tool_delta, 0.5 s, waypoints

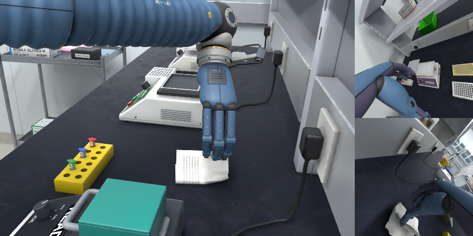R 87 301 559, 0 100 0, -2 0 -100, 42, tips 15 13 144, 23 70 142, 6 70 142, -10 71 138. L -122 -2 1250, 0 100 0, -82 0 -57, 116, tips 15 27 139, 23 -111 142, 6 -111 142, -10 -112 137. Camera 373, 1 40 92, 100 -2 0

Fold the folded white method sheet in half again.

R501478522491500501495t500502500i500496500m500497500r500497500 L499500500500500500500
